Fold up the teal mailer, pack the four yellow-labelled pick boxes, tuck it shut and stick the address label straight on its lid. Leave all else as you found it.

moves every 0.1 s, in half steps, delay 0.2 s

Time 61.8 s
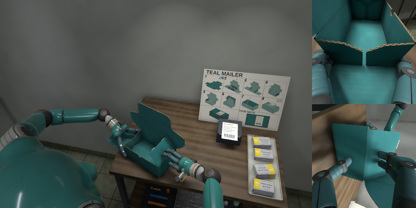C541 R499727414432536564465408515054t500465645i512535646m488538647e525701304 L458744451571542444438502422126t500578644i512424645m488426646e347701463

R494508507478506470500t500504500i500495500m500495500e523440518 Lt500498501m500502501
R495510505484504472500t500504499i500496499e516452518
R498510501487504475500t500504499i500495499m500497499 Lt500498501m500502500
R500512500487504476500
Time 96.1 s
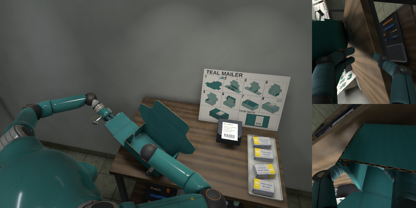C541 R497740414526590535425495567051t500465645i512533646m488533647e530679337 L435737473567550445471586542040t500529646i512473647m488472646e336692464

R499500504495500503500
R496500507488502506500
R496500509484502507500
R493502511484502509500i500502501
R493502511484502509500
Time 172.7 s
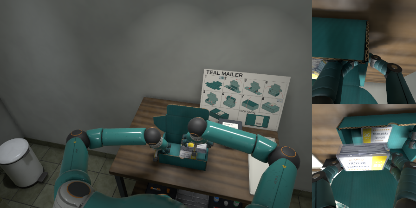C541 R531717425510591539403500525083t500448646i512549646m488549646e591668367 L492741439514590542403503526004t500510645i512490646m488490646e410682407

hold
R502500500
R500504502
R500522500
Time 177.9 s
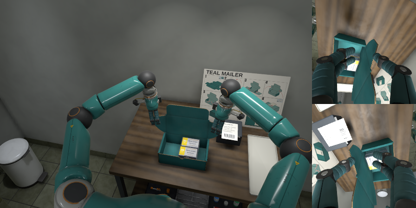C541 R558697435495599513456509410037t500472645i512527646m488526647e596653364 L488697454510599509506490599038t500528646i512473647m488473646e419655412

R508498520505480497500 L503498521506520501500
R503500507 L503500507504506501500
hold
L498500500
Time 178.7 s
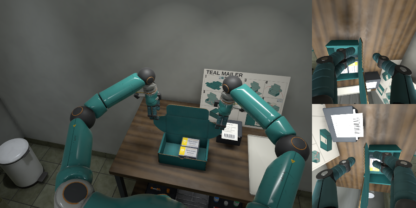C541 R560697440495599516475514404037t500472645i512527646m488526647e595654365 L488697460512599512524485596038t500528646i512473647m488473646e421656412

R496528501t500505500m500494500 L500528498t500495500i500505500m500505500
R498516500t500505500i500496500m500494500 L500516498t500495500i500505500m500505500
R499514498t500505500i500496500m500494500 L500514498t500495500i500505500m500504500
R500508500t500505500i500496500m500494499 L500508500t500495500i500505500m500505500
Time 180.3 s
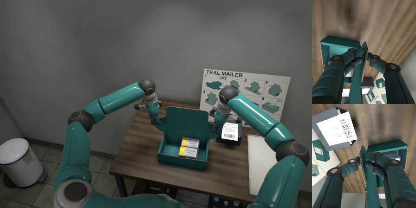C541 R558707438496598517452514414004t500488646i512510647m488509647e597659363 L488707456512598514499486599001t500511646i512494647m488491647e417660412

R490500489501536504500t500511495i500494497m500491497 L503500486499464494500t500476486i500517492m500518491
R490500489501536506500t500520490i500489494m500484493 L505500487499464496500t500476486i500516492m500519490e498496500
R490498491503536507500t500525486i500485492m500481491 L507498487499464496500
R487498493503536505500t500523487i500488494m500480490 L507498487497464493500
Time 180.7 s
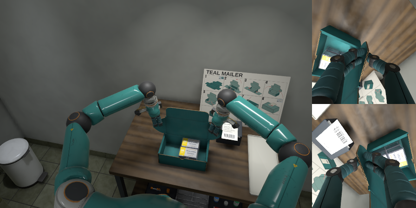C541 R556707436498598519429512430002t500488646i512506646m488509647e598659363 L488707454512598516472488595000t500508646i512496646m488491647e415661411

R487500493501536504500t500522488i500489495m500481491 L507500487497464493500m500518491
R485498494501536506500 L509500488499464494500
R485498494503536507500 L511500488499464494500
R485500494503536505500 L513500489497464493500
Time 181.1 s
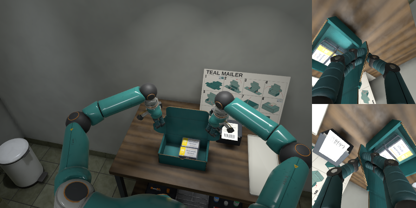C541 R554707434500598521413510452000t500491645i512503644m488508646e598659362 L489707451510598518447490584000t500508646i512496646m488491647e415661411

R486498497501536504500 L513500489497464493500
R486498499501536506500 L512500491499464496500
R484498500503536507500 L512500491499464496500
R484500498503536505500 L512500491499464494500
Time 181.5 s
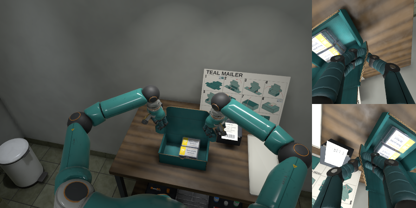C541 R552707433502598521403507478000t500491645i512503644m488507646e598660363 L491707449509598519426494566000t500508646i512496646m488491647e417662412

R484498498503536505500 L514498491499464494500
R484498500503536507500i500488494m500484492 L514498493499464494500
R483498502503534507500 L513500495499464494500
R485500503501534504500e488496509 L513500495499464494500e514496501
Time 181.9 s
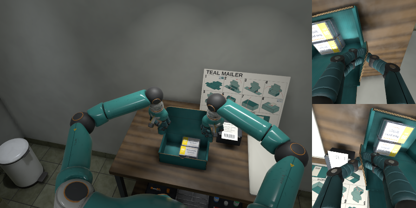C541 R549707432504598522400503505000t500491645i512503644m488507646e596661364 L493707447506598521410497544000t500508646i512496646m488491647e419662412

R485498503501534504500 L513500495499468496500
R489498502501522502500 L509498496499480496500
hold
Ri500487493 L502500500
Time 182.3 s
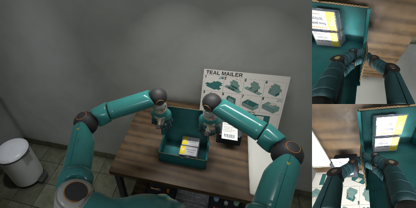C541 R546707433507598521406499533000t500491645i512504644m488506646e593660367 L496707446504598522401501517000t500508646i512496646m488492646e423662412

hold
R500498500499498504500t500516492i500490495m500488494 L502498500499502498500t500482491i500513494m500513494
R500496500498494516500t500506497i500496498m500496498 L500496500493504488500t500494497i500504498m500505498
R500496500497492530500t500499500i500501500m500501500 L500496500483508477500t500501500i500499500m500499500
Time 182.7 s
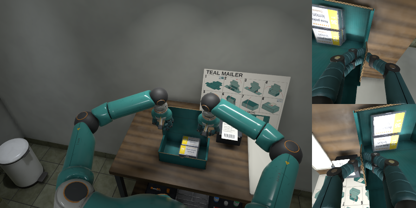C541 R546707433507597521406499535000t500491645i512504644m488506646e593660367 L496707446505598521401501515000t500508646i512496646m488492646e423662412

R500494500496490536500t500498500i500502500m500502500 L500494500478510472500t500502500i500498500m500498500
R500494500496488536500t500497500i500503500m500504500 L500494500478512470500t500503500i500497500m500496500
R500494502496488536500t500497499i500504500m500505500 L500494502478512470500t500503499i500496499m500495500
R501496502496490536500t500489499i500514501m500513500 L500496502478510470500t500510499i500487500m500488500
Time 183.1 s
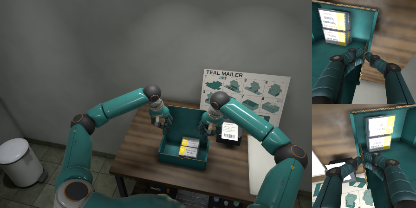C541 R545706432484597518407479529003t500487646i512506645m488508646e598665362 L496706445522597508404520520003t500512646i512494646m488491647e416666411

R502496500496492536500t500480499i500521502m500521501 L500496502481508469500t500519498i500480500m500481500
R502496499498492536500t500476498i500523502m500521501 L496496501481506469500t500524497i500479501m500479500
R506496499502496537500t500480498m500515500 L493496503483504467500t500521497i500483500m500486500
R510496500506502538500t500487498i500509500 L491496504485500466500t500514498i500490500
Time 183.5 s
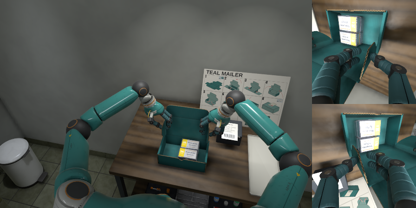C541 R545705433461591514412458524026t500475646i512517646m488519646e600669360 L497705445541591493412542521025t500523646i512483646m488480647e412671410

R513496499506504538500 L488494506486498464500
R513494497506502538500t500498500 L489494504486496464500t500502500
R511494498506502538500t500502501i500501500 L491496504488496464500t500499501
R510496500506504538500t500504501e510536474 L491496504488498464500t500496501
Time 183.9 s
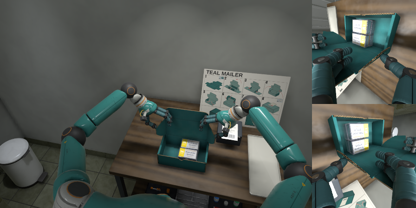C541 R546703433437576516428435522062t500454643i512533647m488534647e604677354 L496703446563576483426565516061t500545643i512467646m488466647e406678407

R509496498506504538500t500506501i500496499m500496499 L491496504486498464500t500494501
R509496498506502536500t500508501i500495499m500495499 L491494504486498464500t500493501e486540480
R508496500506502536500t500508500i500495499m500495499 L491494502486498464500t500493501e490540481
R508496500506504538500t500509500i500497500m500496500 L493496504486496464500t500494501e496542481
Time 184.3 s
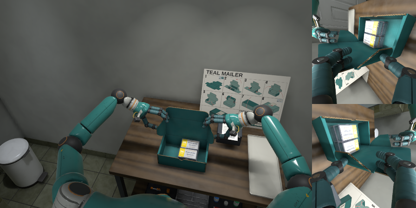C541 R548701432418554520450416521060t500456644i512533646m488533646e607685348 L494702447581554478446584507060t500543644i512466646m488466647e402687402

R510498500500504537500t500509499i500497500m500497500 L492498506482496469500t500494501
R508500502494504534500t500503501i500505501m500505501 L494500507477496474500
R507502506485504529500i500506501 L496502509471496483500t500496500
R508506508475504527500 L496506509466496488500
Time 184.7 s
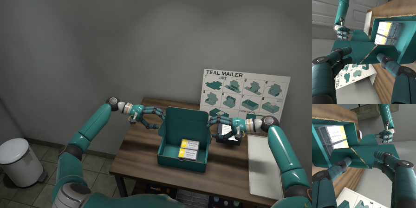C541 R550700433407526524478405520044t500466645i512528646m488528646e604696345 L492700448593527476471595493053t500536646i512466646m488466647e401697398

R510508509471504526500 L497506512463496491500
R508508508469504526500 L497508512463496493500t500499500
R508508508470504524500t500499500 L495506511463496493500
R508506508472504524500 L495508511463496493500t500501500
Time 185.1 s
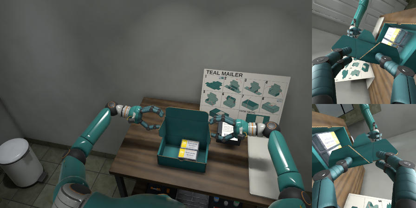C541 R552701434404511524498407538051t500466646i512534647m488533646e601699346 L491701450596512474480593468050t500533645i512466646m488466647e405700398

R506506508469506518500 L498508510465494500500
R503508507467506509500 L502508509465494508500
R501508506465504502500e510484502 L504508507468496515500t500501500
R500508508463504500500 L505508505469496519500
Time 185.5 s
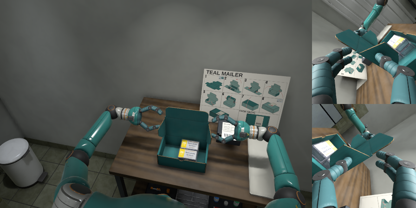C541 R554702436403503525512418555052t500465646i512534647m488534646e600700347 L490702452597503475484583446051t500534645i512466646m488466647e406702398

R500508510462504497500 L504510507468496521500t500501500
R498510508462504497500 L504510507468496521500t500502500e497476512
R498510508464504496500 L504510507468496521500e499474512
R498510508464504496500 L505508505470496522500e499476512
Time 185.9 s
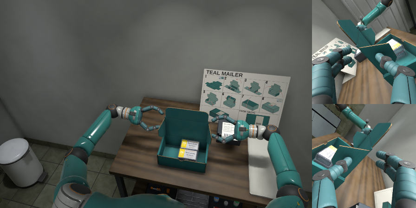C541 R554704438404511526514439578052t500465646i512534647m488534646e601696348 L491704454597511477475561425051t500534645i512466646m488466647e406698400

R499510506463508491500 L505510503474494525500
R499510504464510488500 L506510501475490527500
R497506503468510486500 L504508501477488528500
R497510503468512486500 L504510501477488528500
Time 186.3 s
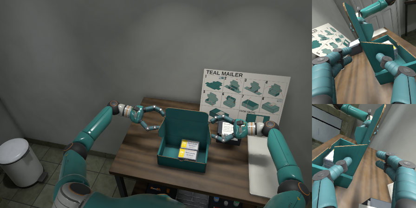C541 R554706439406521525515459590052t500465646i512534647m488534646e602692350 L492706455595521476469541414052t500535645i512466646m488466647e405694401

R497510503466512486500 L504510501477488528500
R497510503466512486500 L504510501477490528500t500501501
R495510503466512486500 L504510501479490528500
R493510503468510488500 L508510500479490528500
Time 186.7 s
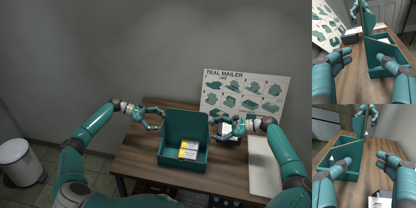C541 R553709440411539525520484597052t500465646i512534647m488534646e605685350 L493709455590539479471516406053t500536645i512466646m488466647e403687403

R481506504479506493500e497478514 L520506494486492517500
R466502506t500504500i500496500m500496500 L534502487t500495500i500504500m500504500
R461500507t500512500i500488500m500488500 L538502486500500502500t500487499i500512500m500512500
R465498510t500512500i500488500 L535500492t500487499i500512500m500512500e515494506
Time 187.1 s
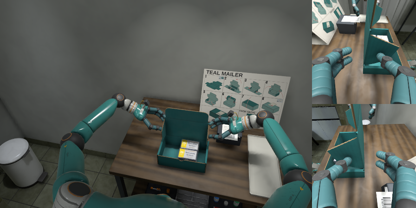C541 R552711440416550521525500597052t500465645i512534647m488534646e604681353 L494711455584549479475500403053t500536646i512466646m488466647e405683405

R473500510t500512500i500488500m500488500 L528500496t500487500i500512500m500512500
R478502507t500496500i500488500m500488500 L521500497t500503500i500512500m500512500
R487502505t500501500i500499500m500499500 L513500497t500499500i500501500m500501500
Rt500504499i500499499m500500499 Lt500497499i500500499m500500499
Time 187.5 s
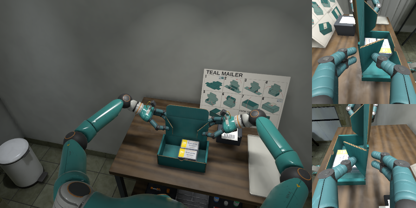C541 R544711442416550521525501597025t500478645i512521647m488521647e602682355 L502711453584550478475499403026t500522645i512479647m488479647e408683406

Lt500491498i500502498m500502498
Rt500507498i500496498m500498499 Li500505498
Rt500506498i500494498m500496499 Li500507498m500506498
Rt500507498i500493498m500495499 Lt500495499
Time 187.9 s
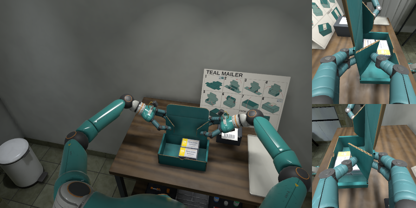C541 R543711442416550521525501597024t500478645i512520647m488519646e601682356 L503711453584550478475499403024t500522645i512480646m488481646e408683406

Ri500493498m500495498 Lt500494499i500506499m500505499
R500500500t500507498i500493498m500495498 L502500500t500493498i500506499m500505499
R495500503t500507498i500493498m500494498 L508500502t500492497i500507498m500506498
R490500506t500508498 L510500502t500492497i500507498m500507498
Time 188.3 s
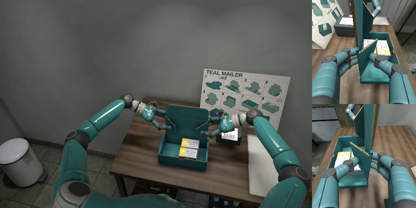C541 R543711442416550521525501597018t500482644i512517646m488517645e601682356 L503711453584550478475499403018t500519645i512484645m488484645e409683406

R490500508t500508498i500494498m500494499 L512500501t500492497i500506498m500507498
R490500506t500508497i500494498m500494499 L510500502t500492498i500505499
R492500506t500507498i500493499m500494499 L510500502t500493498i500506499m500505499
R492500508t500507498i500493499m500494499 L512500503t500493498i500506499m500505499
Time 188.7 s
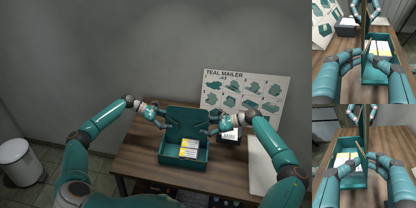C541 R541711444416550521525501597007t500488643i512511644m488511644e600682357 L505711453584550479476499403006t500512643i512489644m488490644e411683407

R490498508t500508497i500493498m500494498 L514498503t500492497i500507498m500507498
R488498507t500509497i500492497m500493498 L514498501t500491497i500508497m500507498
Rt500510496i500491497m500492497 Lt500490496i500508497m500508498
Rt500511496 Lt500489496i500509497m500509497
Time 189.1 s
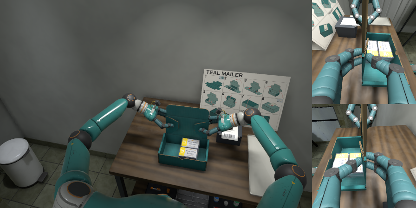C541 R541711445416550522525501597003t500489643i512509644m488509644e599682358 L506711454584550479476499403003t500511643i512491644m488491644e412683407

Ri500490497m500491497 Lt500488495i500510496
Rt500512495i500489496m500490497 Lm500510496
R486498497504500499500t500513494m500490496 L511500490505500497500t500487495i500511496
R484500490517500496500t500512495i500490496m500491496 L508500481516500493500t500488495i500510496
R482502481528498494500t500511496m500492497 L506502475527502492500
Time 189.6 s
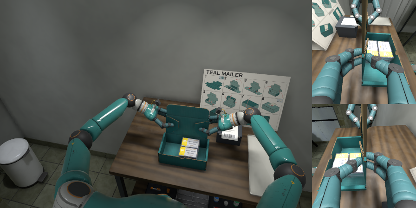C541 R541711445416550522526500597002t500490643i512509645m488509644e599682358 L506711455584551479476500403002t500510643i512491644m488491644e412683407

R481502477530498493500t500510496i500491497 L507502471531502491500t500490496m500509497
R481502477530498493500t500509496m500493497 L507502471531502491500i500509496
R480504479532498493500i500492497 L506504473531502491500m500508497
R480508479532498493500t500508497m500494498e520514466 L506508473531502491500t500491496e466512480
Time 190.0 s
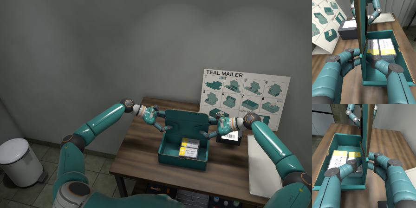C541 R540711442419550532525481595002t500490643i512509645m488509644e604684351 L505712451586550489477520405002t500510643i512491645m488491644e405686404

R480510479532498493500 L506510473531502491500i500510497m500507498
R480512479530498493500t500508497i500490496m500493498 L506512473531502491500t500492497
R480514479530498493500 L506512473531502491500
R481512483526498494500 L507512477527502492500
